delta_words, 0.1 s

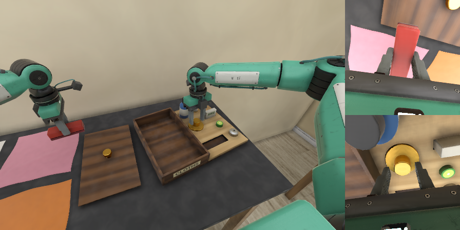R 109 465 514, 6 99 -12, 88 0 47, 48. L -385 400 399, 0 100 1, 43 1 -90, 35. Base. Head -20 40. Camera 527, 0 65 76, 100 0 0

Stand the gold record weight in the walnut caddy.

R right 3 up 32 near 4 L right 0 close 4 B500500500 E500500
